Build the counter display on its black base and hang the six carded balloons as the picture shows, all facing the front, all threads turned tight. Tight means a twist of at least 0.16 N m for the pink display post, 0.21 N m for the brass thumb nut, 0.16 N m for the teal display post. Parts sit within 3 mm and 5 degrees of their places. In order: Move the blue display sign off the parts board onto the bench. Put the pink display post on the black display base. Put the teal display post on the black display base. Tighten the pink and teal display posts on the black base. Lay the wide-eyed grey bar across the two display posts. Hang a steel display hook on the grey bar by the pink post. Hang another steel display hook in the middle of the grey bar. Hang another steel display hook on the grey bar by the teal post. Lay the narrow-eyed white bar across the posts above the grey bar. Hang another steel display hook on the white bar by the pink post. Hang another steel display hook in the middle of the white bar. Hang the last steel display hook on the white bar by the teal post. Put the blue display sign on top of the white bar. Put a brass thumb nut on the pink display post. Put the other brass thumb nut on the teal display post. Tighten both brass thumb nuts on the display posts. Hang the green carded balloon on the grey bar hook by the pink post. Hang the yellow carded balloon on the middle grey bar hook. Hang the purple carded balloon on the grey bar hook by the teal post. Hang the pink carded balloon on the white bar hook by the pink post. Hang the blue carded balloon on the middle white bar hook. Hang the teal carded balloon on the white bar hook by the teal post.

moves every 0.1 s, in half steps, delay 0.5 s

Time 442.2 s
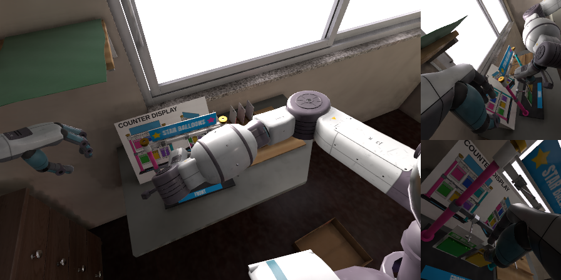C550 R468673356521595525482479596004t522541653i524575655m509556591e567614366 L403613329511598516445520419037t522470653i534414655m509414654e407595198

R546528425499474498500e525508512
R559546424497468499500e544556516
R567548435497464499500e564592517
R574544455497462499500e586600519
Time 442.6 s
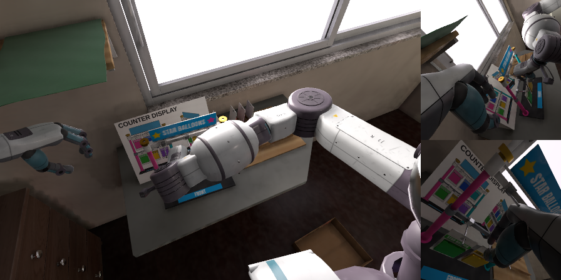C550 R470667354521595525482479596003t522541653i524575655m509555593e566609366 L403613329511598516445520419037t522470653i534414655m509414654e407595198

R578536476497462499500e600564527
R584526503497462499500
R586518527499462498500
R585510554499462498500e657460539
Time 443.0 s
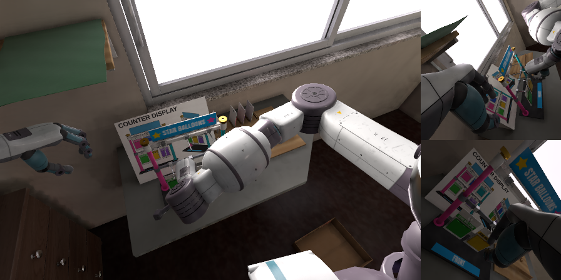C550 R479672339516595528465479591003t522541653i524575655m509555593e575618369 L403613329511598516445520419037t522470653i534414655m509414654e407595198

R581504573496462498500e673450531
R572496589497466499500e679446519
R567494595497468499500e672448505
R558492601497470499500e662446494
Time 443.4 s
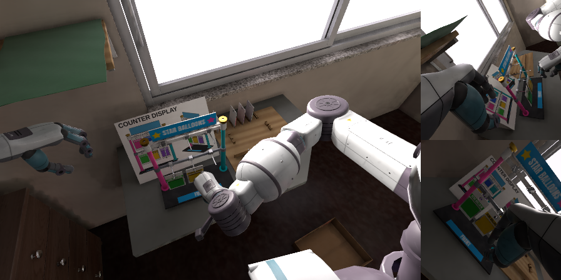C550 R495679336508595531441480578003t522541653i524575655m509555593e598624376 L403613329511598516445520419037t522470653i534414655m509414654e407595198

R553492604497470499500e649450484
R548488610497472499500e631454477
R544490612498472501500e612454473
R540490613497472502500e590452473
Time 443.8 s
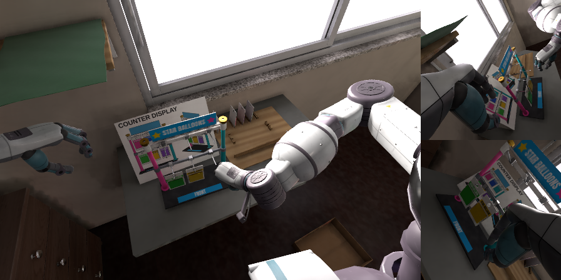C550 R509680349502595532425481563003t522541653i524575655m509555593e623616380 L403613329511598516445520419037t522470653i534414655m509414654e407595198

R536492614498472501500e569446477
R532492616497472499500e548438482
R528492616497472499500e523430487
R523492610498474501500e500422493
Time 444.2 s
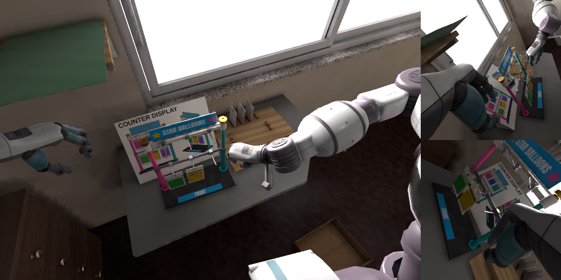C550 R520678372497595531412483544003t522541653i524575655m509555593e657603376 L403613329511598517445520419037t522470653i534414655m509414654e407595198

R519494600498476501500e473402499
R515498579498480501500e454398500 Le500504500
R506492559500486500500e447410500
R506500537499490498500e454438500
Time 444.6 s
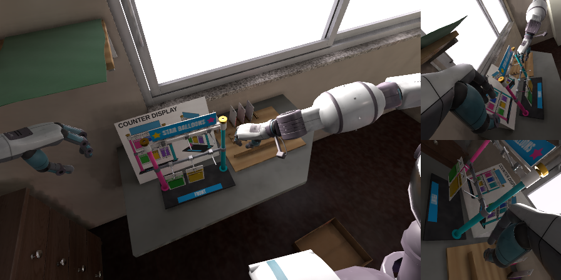C550 R527677394491595528405484525003t522541653i524575655m509555593e667591372 L403613329511598516445520419037t522470653i534414655m509414654e407595198

R504498531500492500500e468462500
R504498531502494499500e497504502
R505498533502494499500e523552506
R508506530499492498500e536578507
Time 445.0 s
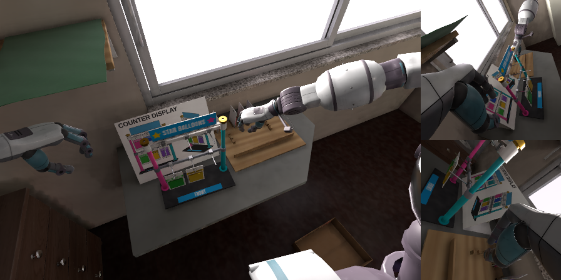C550 R531676413486596526402483510003t522541653i524575655m509555593e660572372 L403613330511598516445520419037t522470653i534414655m509414654e407595198

R508502533500490500500
R505502550500486500500
R505506569500480500500
R508508586499474498500e486610512
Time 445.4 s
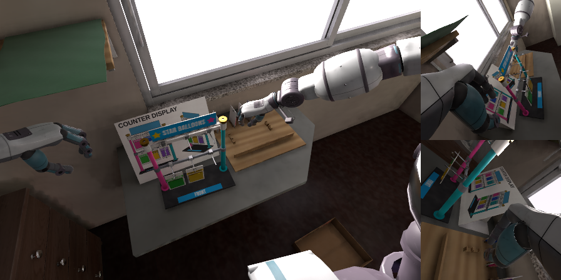C550 R531675419486596526401484504003t522541653i524575655m509555593e659573372 L403613329511598516445520419037t522470653i534414655m509414654e407595198

R506510602499468498500e452594515
R501512605502466499500e427580520
R498512586502472499500e423558518
R497512560502480499500e434536513
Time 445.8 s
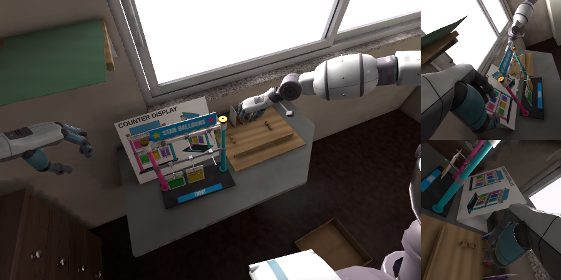C550 R532676428484596524401485496003t522541653i524575655m509555593e663592374 L403613329511598516445520419037t522470653i534414655m509414654e407595198

R497502536502488499500
R498502516
hold
R500500500502500499500
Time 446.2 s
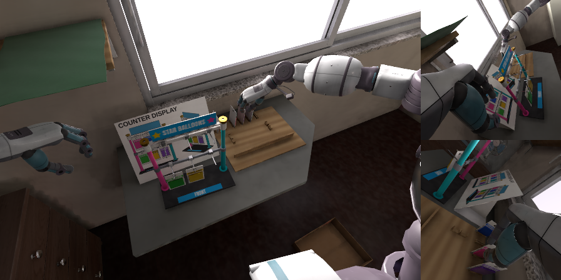C550 R533677448480596520405485474003t522541653i524575655m509555593e652610377 L403613330511598516445520419037t522470653i534414655m509414654e407595198

R500500500
hold
hold
R500514500
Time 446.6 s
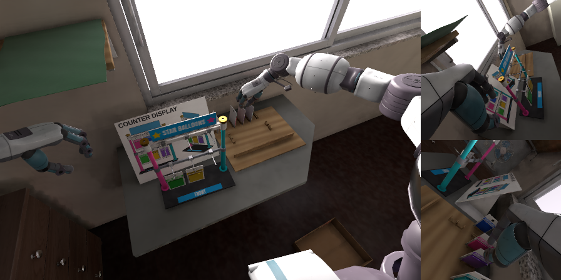C550 R532678454478596518407485467003t522541653i524575655m509555593e645612378 L403613329511598516445520419037t522470653i534414655m509414654e407595198

R500526500
R500530500
R501524502
R501520502
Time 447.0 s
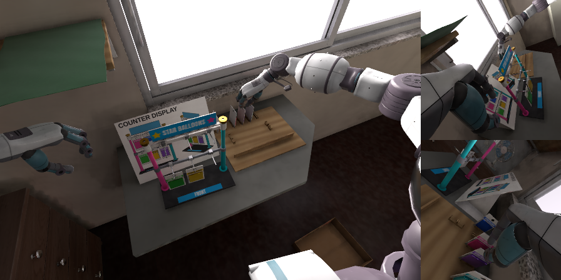C550 R532678454479596518407486467003t522541653i524575655m509555593e645612378 L403613329511598516445520419037t522470653i534414655m509414654e407595198

R500520500
R500512500
hold
hold
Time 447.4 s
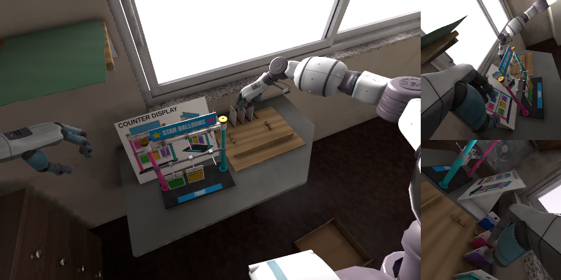C550 R532683454479596518407486467003t522541653i524575655m509555593e645615378 L403613329511598516445520419037t522470653i534414655m509414654e407595198

Rt500502500i501497500
Rt500505500i501494500
Ri501494500
Rt500505500i501494500
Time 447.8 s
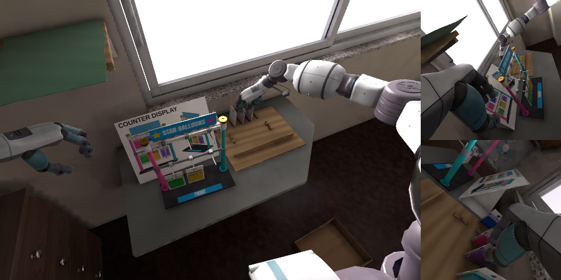C550 R532686454479596518407486467003t522541653i524575655m509555593e644617378 L403613329511598516445520419037t522470653i534414655m509414654e407595198

Rt499505500i500495500
hold
R500498500t500501499i500497499
R500488500t501504498i501494498m500500499e503486501
R500474500t501508497i501492497m500499496e504478502
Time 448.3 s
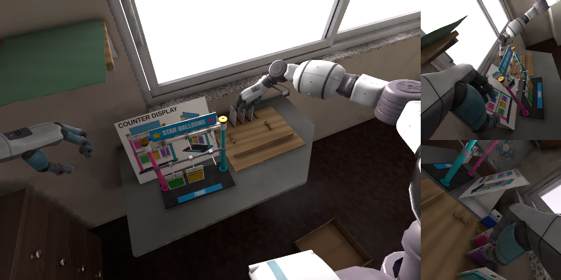C550 R532686454479596518407486467000t522545653i525570655m509555593e644617378 L403613329511598516445520419037t522470653i534414655m509414654e407595198

R500464500t501510497
R502464499i501495498m500500496
R500478500t501510497m500500496
Ri501497499m500500496
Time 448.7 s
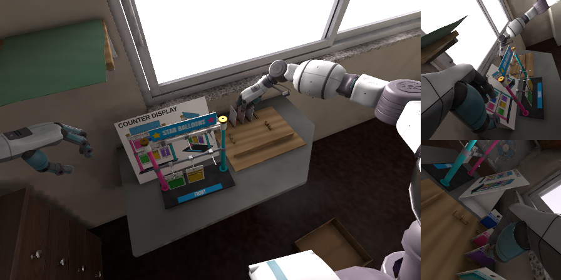C550 R532686454479596518407486467000t521547654i525566655m509555593e644616378 L403613329511598516445520419037t522470653i534414655m509414654e407595198

Rt502510497m500500496
hold
R501498497m500500496
R504492481500508500500
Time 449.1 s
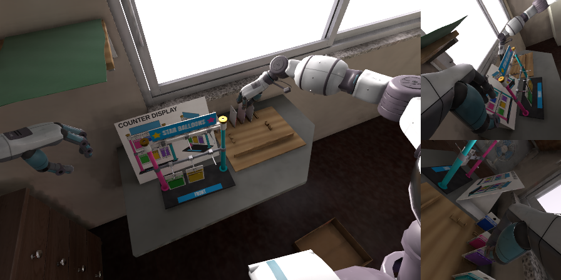C550 R533679454479596519407486467000t521546653i525563654m509554588e645612378 L403613329511598516445520419037t522470653i534414655m509414654e407595198

R505486461500516500500m500500496
R506480433501526502500e579448485
R506474416501534502500m500501498e588424480
R505472407501536502500e569402480
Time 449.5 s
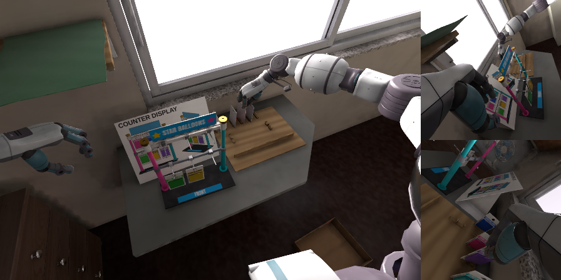C550 R532679454479596518407486467000t521546653i526563654m509554584e645612378 L403613329511598516445520419037t522470653i534414655m509414654e407595198

R499474409499534503500e543386481
R494480427499526503500e513392487
R496494447499518503500e497416492
R495494465498512501500t503510497i500497499m500501500e487426492
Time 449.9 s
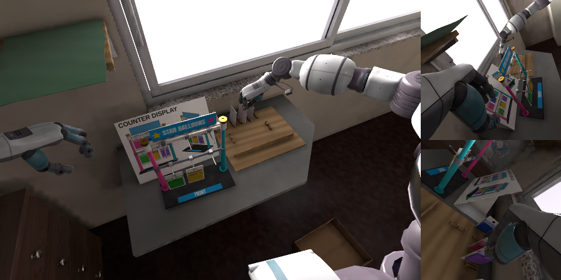C550 R533677447481596521404486477000t521546653i526563654m509554579e654607376 L403613330511598516445520419037t522470653i534414655m509414654e407595198

R497496471498510501500e476424492
R495490472500510500500e466420492
R498496468499510498500e470434491
R498492468499510498500e489456491
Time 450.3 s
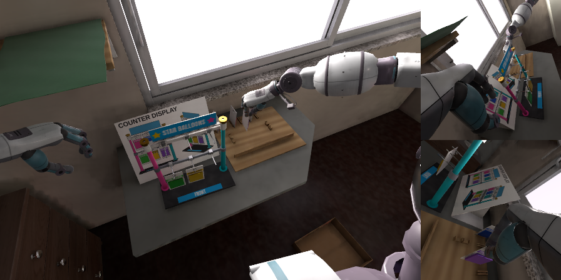C550 R534673430486596526401485500000t521546653i526563654m509555579e664585373 L403613329511598516445520419037t522470653i534414655m509414654e407595198

R494496456499514498500e528524498
R491496441500520500500e557578502
R492492435501526502500e557592502
R487486424501530502500e534580504 Le500500500
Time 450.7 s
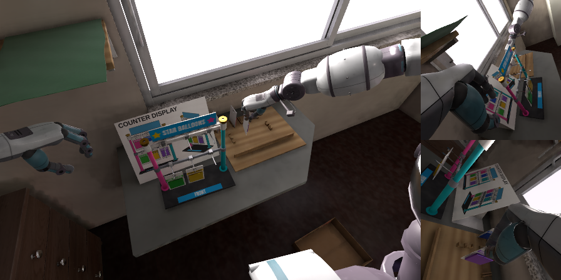C550 R533672422487595527402484509000t521546653i526563655m509556579e658566371 L403613330511598516444520419037t522470653i534414655m509414654e407595198

R478488406503534501500e508568509
R467492394503538501500e478552517
R463492392503540501500e446538524
R462494393503540501500e421526529
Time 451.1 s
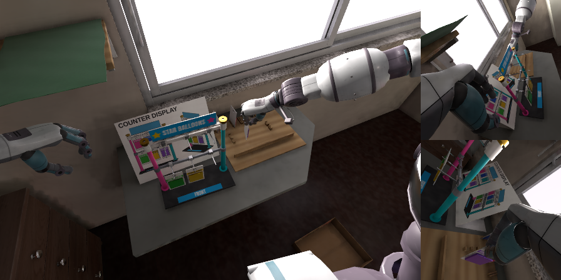C550 R532670412491596528403485520000t521546653i526563655m509556579e666576371 L403613329511598516445520419037t522470653i534414655m509414654e407595198

R459500393502538499500e394522533
R454504396501538497500t504510497e370518532
R449506399501538497500e352516527
R446506406502538496500e342520520
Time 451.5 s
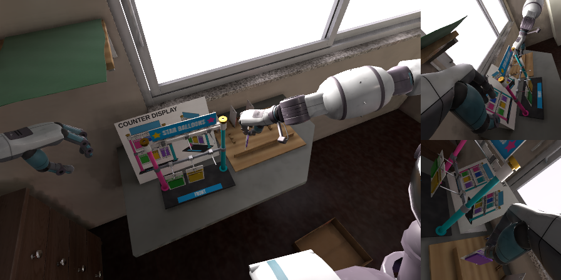C550 R528668393497595530411483543000t521546653i526563655m509556579e663587373 L403613329511598516445520419037t522470653i534414655m509414654e407595198

R445510412502538496500e326506507
R443512423502540496500e326506497
R440512432502540496500e337522487
R438514448499538496500e352534477
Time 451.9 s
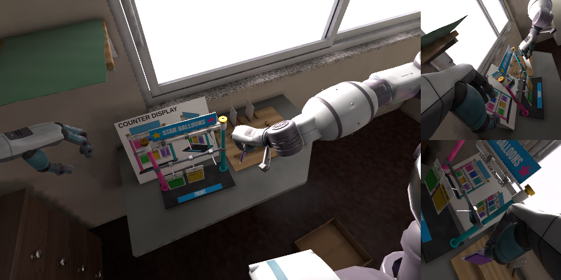C550 R520667372504595530427482566000t521546653i526563655m509556579e640591379 L403613329511598516444520419037t522470653i534414655m509414654e407595198

R439514464501538494500e363504472
R442516489501538494500e386512471
R442514515502538496500e421554476
R453514534501534497500e453564484
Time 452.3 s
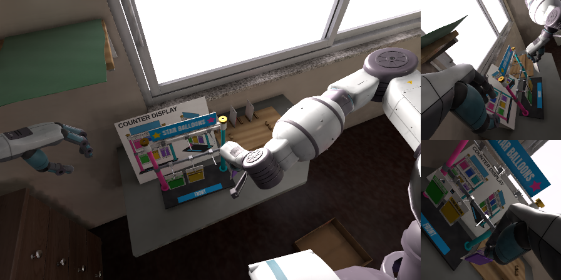C550 R509669355512595529448481583000t522546653i526563655m509556579e607595380 L403613329511598516444520419037t522470653i534414655m509414654e407595198

R467512544502526499500e471536489
R481506539502518499500e484508494
R490502524e493500497
R496502508500502500500e497500499
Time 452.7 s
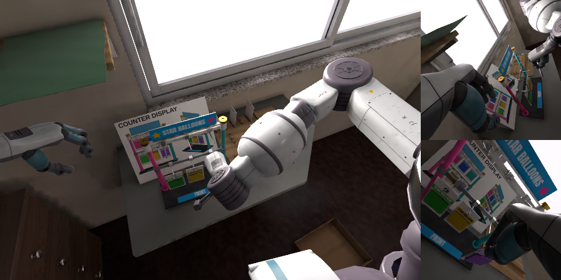C550 R497671350521595525471482594000t522546653i526563655m509556579e585601375 L403613329511598516444520419037t522470653i534414655m509414654e407595198

R498500501
hold
hold
R499500503
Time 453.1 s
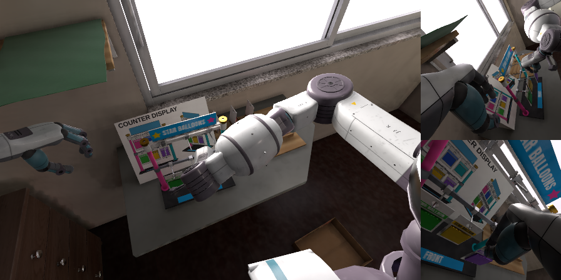C550 R491673357526594520488482598000t522546653i525563655m509556579e581606373 L403613330511598516444520419037t522470653i534414655m509414654e407595198

R497498507503498498500
R496496512505498497500
R493498519503498498500
R493500522e506512501
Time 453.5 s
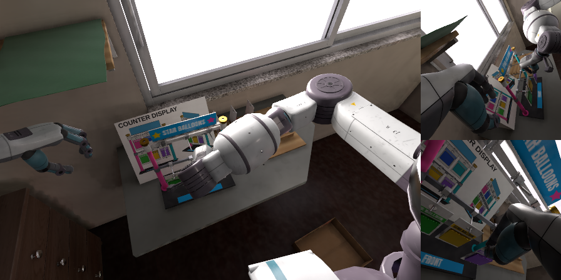C550 R491673358526594520488482598000t522546653i525563655m509556579e581606373 L403613329511598516445520419037t522470653i534414655m509414654e407595198

R493502522e508522502
R495506518e508522502
R496508512e506514501
R498508508t502508498i500497499e503510501
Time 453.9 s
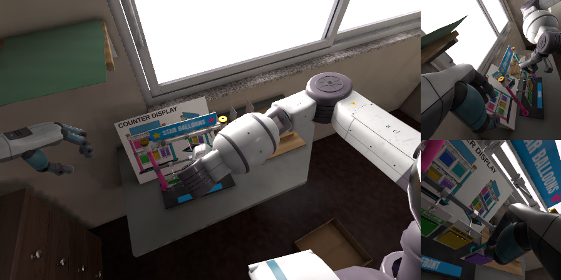C550 R490672360527593523487480597000t522546653i525563655m509556579e580605373 L403613329511598516445520419037t522470653i534414655m509414654e407595198

Rt501503499i500499500
Rt500499500i500501500
hold
Rt500499500i500501500
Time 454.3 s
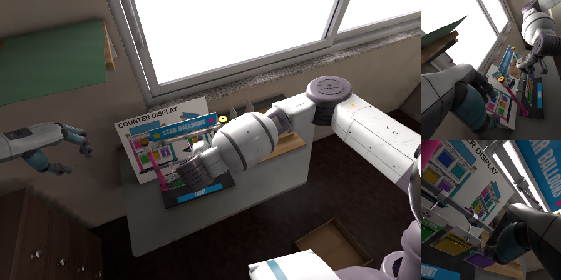C550 R489673364527593523487480597000t522547653i525564655m509556579e581608373 L403613329511598516445520419037t522470653i534414655m509414654e407595198

Ri499503501
Rt500498500i499506502
Rt500495499i498512501m500499504
Rt500493500i499513500m500498508
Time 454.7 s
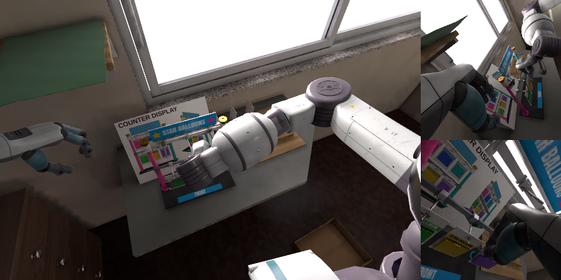C550 R489674364527593523487480597000t522544654i525563655m509556579e581609373 L403613329511598516445520419037t522470653i534414655m509414654e407595198

Rt500496500i499508500m500498509
Rt500499500i500503499m500498506
Rt500502500m500499504
R500498500t500503500m500500503
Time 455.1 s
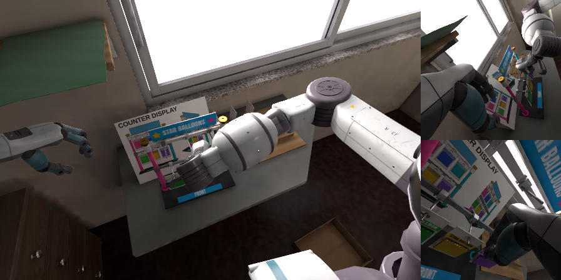C550 R489674364527593523487480597000t522542653i525568656m509556579e581609373 L403613329511598516445520419037t522470653i534414655m509414654e407595198

R499492498t500503500m500500503
R499482498m500501502
R501472497m500501502
R502468496e498470501
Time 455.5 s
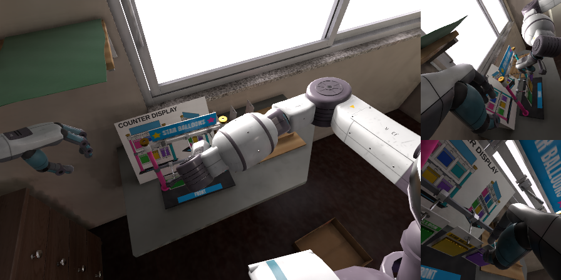C550 R489674364527593523487480597006t522538653i524575655m509553588e581609373 L403613329511598516445520419037t522470653i534414655m509414654e407595198

R507470481e496454501
R513474462500496500500e494448499
R523484441498484501500e507464503
R532496430498472504500e526482509
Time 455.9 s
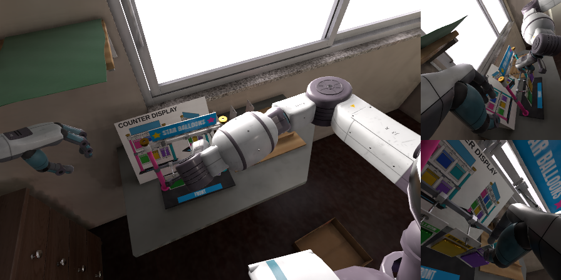C550 R489670364527593523487480597003t522541653i524575655m509554592e582608373 L403613329511598516445520419037t522470653i534414655m509414654e407595198

R542502438498466504500e541476514
R549500458498462504500e553444515
R556498484495462503500e577438518
R561498505493462504500e607456522
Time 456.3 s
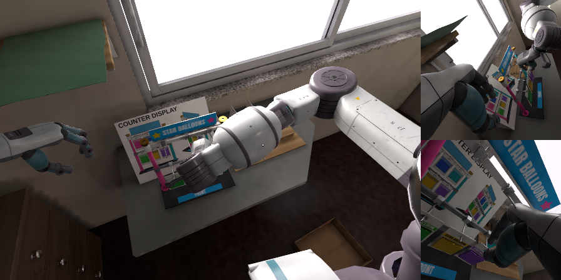C550 R491665357526594524482480596003t522541653i524575655m509554592e582599373 L403613329511598516445520419037t522470653i534414655m509414654e407595198

R565498531493462504500e640482526
R566496555495462503500e664498522
R566496576495462503500e681500511
R562494588495462503500e686490497
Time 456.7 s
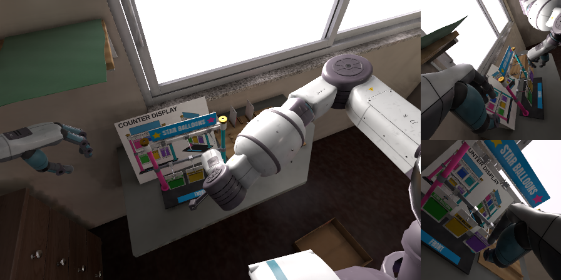C550 R500666348516594529459480589003t522541653i524575655m509554592e592590376 L403613329511598516445520419037t522470653i534414655m509414654e407595198

R555498600493462504500e679490483
R547500606493462504500e661490474
R540502613495464503500e634490470
R534504615495464503500e610488469
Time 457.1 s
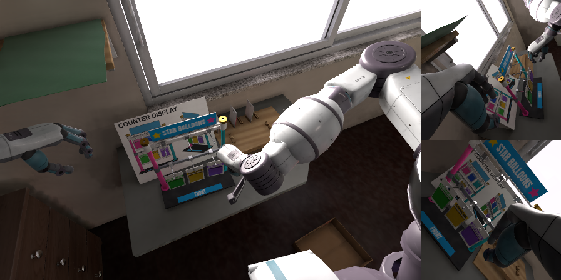C550 R513665357506595529437481575003t522541653i524575655m509554592e623587380 L403613329511598517445520419037t522470653i534414655m509414654e407595198

R528504616495464503500e576484473
R522508615492464503500e551472480
R515510611494466502500e517460486 Le498506504
R508508608495468503500e486440493 Le500502500
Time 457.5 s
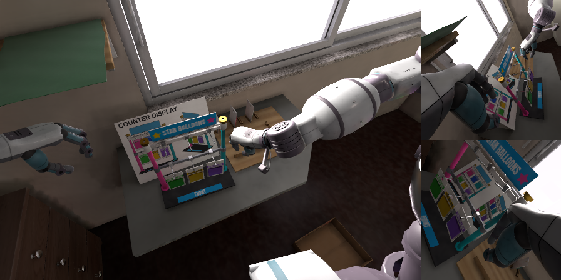C550 R522665377498596526419483557003t522541653i524575655m509554592e654584376 L403613329511598517445520419037t522470653i534414655m509414654e407595198

R503508590497474502500e462428497
R502510571497480502500e461448500
R499500559498484501500e473482503
R500508553498486501500e492530510
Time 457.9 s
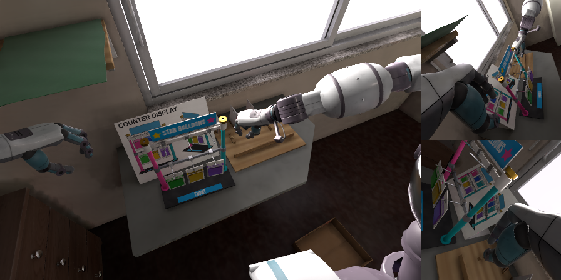C550 R527667400492597521408485535003t522541653i524575655m509554592e664579372 L403613329511598516444520419037t522470653i534414655m509414654e407595198

R500506553498486501500e515576514
R498512562497482499500e514610517
R496514573497476499500e498620518
R492520580497472499500
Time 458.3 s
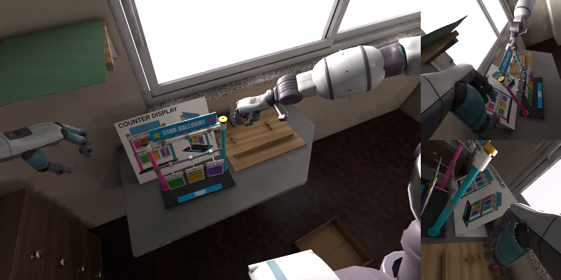C550 R526668415488598517403484520003t522541653i524575655m509554592e657569372 L403613329511598516445520419037t522470653i534414655m509414654e407595198

R483520593497468499500
R478524599496466498500e406596522
R475526592496466498500e387570518
R474522580498470497500e375548512
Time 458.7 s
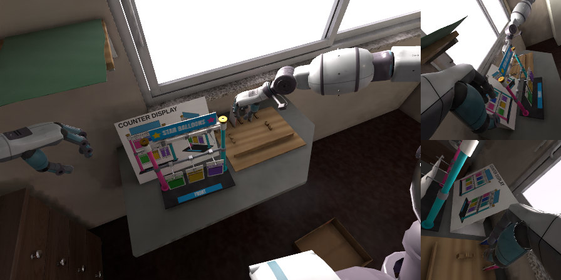C550 R526670427486598514401485508003t522541653i524575655m509554592e658588375 L403613329511598516445520419037t522470653i534414655m509414654e407595198

R475520570499474498500e367536507
R478516561501478497500
R483516546501482497500
R489508529502490496500
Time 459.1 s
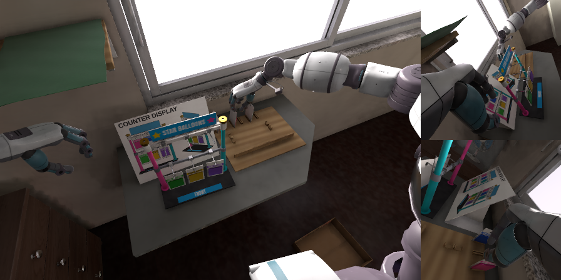C550 R522674446484598507402485485003t522541653i524575655m509554592e642608379 L403613329511598516444520419037t522470653i534414655m509414654e407595198

R496502515502496496500
hold
R501498502
hold
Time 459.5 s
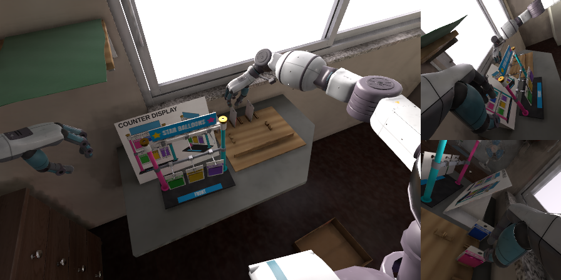C550 R518678457483599502406484471003t522541653i524575655m509554592e621614380 L403613329511598516444520419037t522470653i534414655m509414654e407595198

hold
hold
R498512501
R498526504502500499500
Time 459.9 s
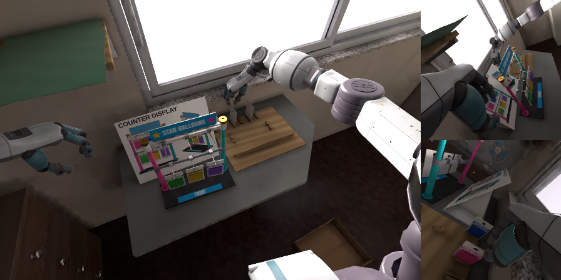C550 R517678460484599502407486467003t522541653i524575655m509554592e609615379 L403613329511598516444520419037t522470653i534414655m509414654e407595198

R497532502
R498526501
R500524500
R502520499
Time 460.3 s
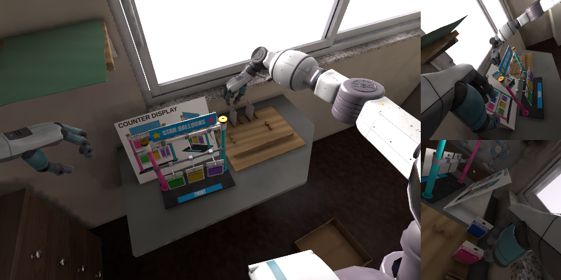C550 R517679460484599502406486468003t522541653i524575655m509554592e609615379 L403613329511598516445520419037t522470653i534414655m509414654e407595198

R500512500
R500504500
hold
Rt500502500
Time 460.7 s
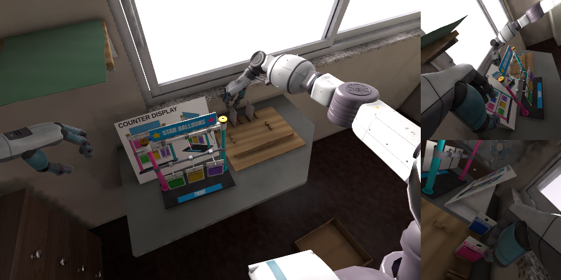C550 R516685460485599503406487467003t522541653i524575655m509554592e606618378 L403613329511598516445520419037t522470653i534414655m509414654e407595198

Rt500505500i500497501
hold
Rt499505500i500495500
Rt500505500i501493500
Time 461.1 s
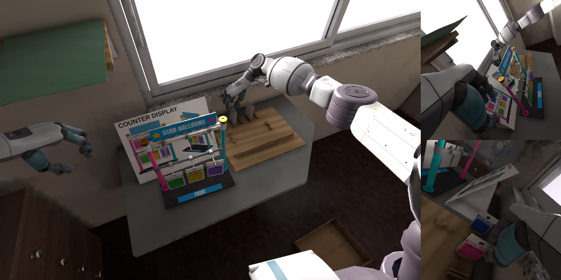C550 R516687460485599503406487467003t522541653i524575655m509554592e606619378 L403613329511598516445520419037t522470653i534414655m509414654e407595198

Rt500505500i501493500
R500498500t500501499i500496499
R500486500t500505498i501494497m500500499
R500474500t501510497i501493497m500499496
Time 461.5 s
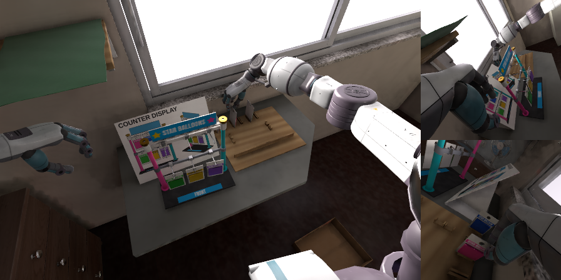C550 R516687460485599503406487467000t522546653i524572655m509554592e606619378 L403613329511598516445520419037t522470653i534414655m509414654e407595198

R501466502t501512497
R501468502t501511497i501496498m500500496
R500478500m500500496e501482504
Rm500500496
